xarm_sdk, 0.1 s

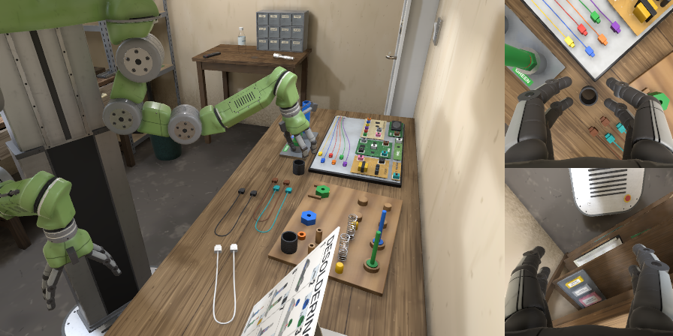R 272 -146 794, 0 0 -100, 9 100 0, 126, tips 18 -74 147, 18 74 147, -18 74 147, -18 -74 147. L 332 586 888, 11 32 -94, 94 -33 0, 50, tips 19 33 147, 18 -33 147, -18 -33 147, -18 34 146. Base. Camera 959 -232 1427, -63 58 -51, 69 72 -3
right.set_servo_cartesian([271.8, -145.7, 794.5, 179.8, 0.0, 175.1])
right.set_gripper_position(850)
right.move_thumb(18.4, -73.8, 146.7)
right.move_index(18.4, 73.7, 146.7)
right.move_middle(-18.4, 73.7, 146.7)
right.move_ring(-18.4, -73.6, 146.7)
left.set_servo_cartesian([332.1, 586.0, 887.6, -180.0, -20.1, 70.6])
left.set_gripper_position(340)
left.move_thumb(18.6, 33.1, 146.7)
left.move_index(18.4, -33.3, 146.7)
left.move_middle(-18.4, -33.3, 146.6)
left.move_ring(-18.4, 33.5, 146.2)
base.move(0.0, 0.0, 0.0)

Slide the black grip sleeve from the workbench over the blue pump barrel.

right.set_servo_cartesian([271.8, -145.8, 794.4, 179.8, 0.0, 175.1])
left.set_servo_cartesian([331.9, 586.2, 883.4, -180.0, -20.1, 70.6])
left.set_gripper_position(343)
left.move_thumb(18.6, 33.3, 146.7)
left.move_index(18.4, -33.6, 146.7)
left.move_middle(-18.4, -33.6, 146.7)
left.move_ring(-18.4, 33.8, 146.2)
base.move(-0.1, 0.1, 0.0)
